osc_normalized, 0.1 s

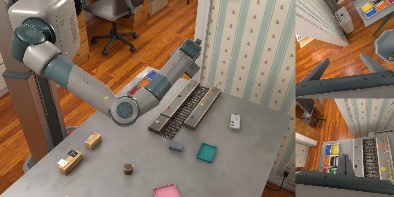R 613 28 105, -16 54 -83, 80 -41 -43, 2. L 361 486 236, 38 1 -93, -62 -74 -27, 128. Base. Camera 670 -1129 900, -13 77 -63, 99 17 0

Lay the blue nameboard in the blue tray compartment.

[-0.085, 0.111, -0.028, 0.046, 0.075, -0.019, 0.95, 0.000, 0.000, 0.000, 0.000, 0.000, 0.000, -1.00, 0.000, 0.000, 0.000]
